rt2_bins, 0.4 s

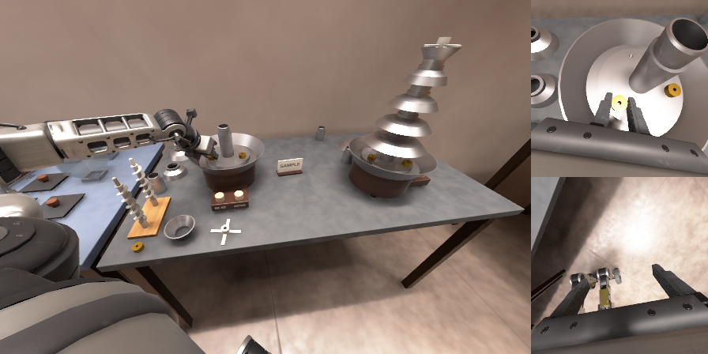R 387 -310 253, 0 0 -100, 0 -100 0, 110. L 480 498 139, 62 17 -77, 26 -97 0, 26. Base. Head 31 38. Camera 113 45 466, 67 41 -61, 52 -85 0

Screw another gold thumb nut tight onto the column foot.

0 128 128 128 128 128 128 0 128 128 129 128 129 78 255 128 128 128 128 128
